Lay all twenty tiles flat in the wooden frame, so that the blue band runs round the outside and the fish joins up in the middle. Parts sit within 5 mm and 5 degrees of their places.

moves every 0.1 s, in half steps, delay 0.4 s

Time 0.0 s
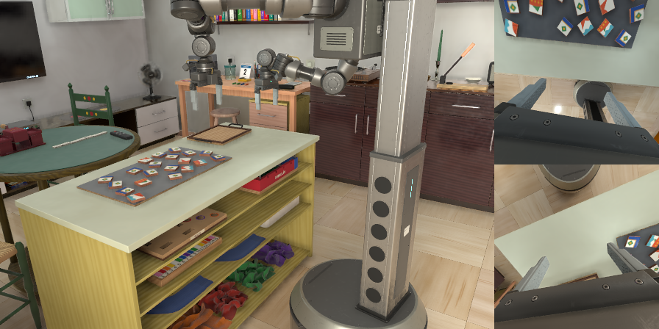C521 R519606721500600500433500425110e590576698 L461586638500600500567500575110e457493583

hold
B500500502
B502500509
B504500518
B505500528
R497500498 L497502498 B506500536
B508500544
L501500496 B510500551
B511501558
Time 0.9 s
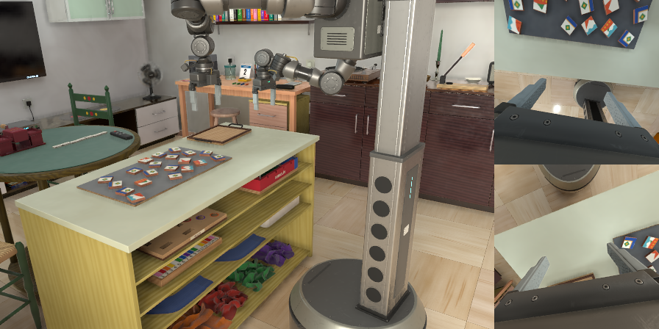C521 R515606718500600500436500423110e587576698 L460586634500600500564500577110e457493580

R498500499 B511501565
B512501570
B514501573
B515501577
B515501580
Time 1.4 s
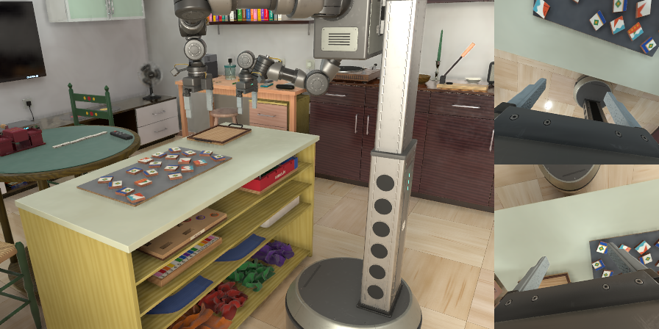C521 R495606702500600500452500412110e571576696 L456586608500600500548500588110e463493557

L501500498 B515501581
B515501583
B515501582
B515501580
B514501578
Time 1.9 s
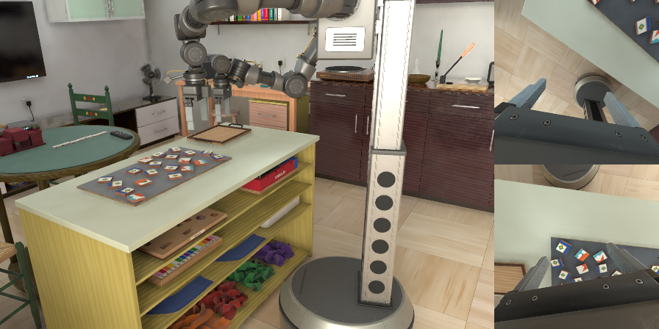C521 R471606671500600500478500402110e546576687 L460586570500600500522500598110e481493523

B514501576
B513501570
B512501566
L499498502 B511501559
B510501552
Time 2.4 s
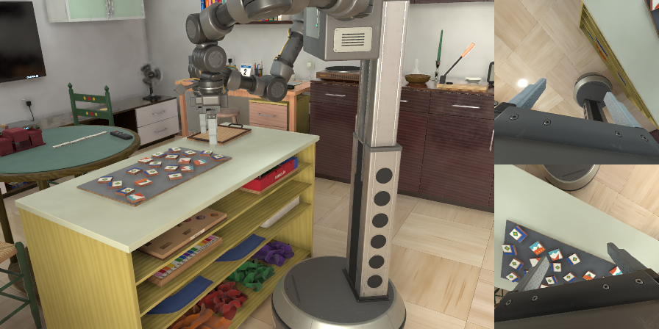C521 R456606632500600500509500400110e522576670 L476586533500600500491500600110e511493494

R500500503 B508501544
B507501537
B505501528
L499500502 B503501520
R500500503 B502501511
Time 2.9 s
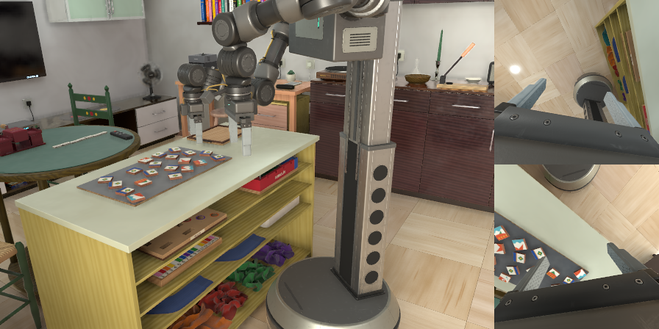C521 R453606600500600500531500405110e508576652 L495586509500600500469500595110e538493478

R499500504 L499500504 B501501506
B501501511
L499498502 B502501524
R502498497 B503501539
L505502494 B503501550
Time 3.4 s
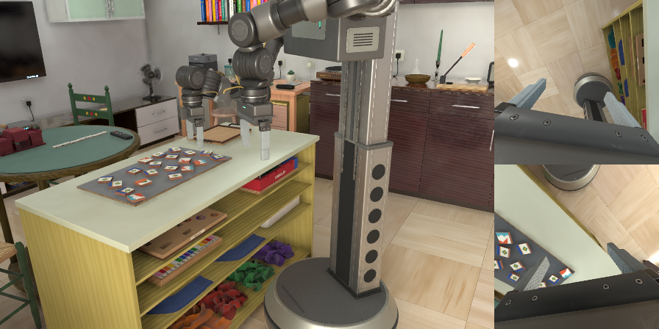C521 R454606590500600500539500408110e504576644 L503586501500600500461500592110e551493474

B504501560
L504500498 B505501567
R500500500 B506501572
R500500500 B505501573
B505501574
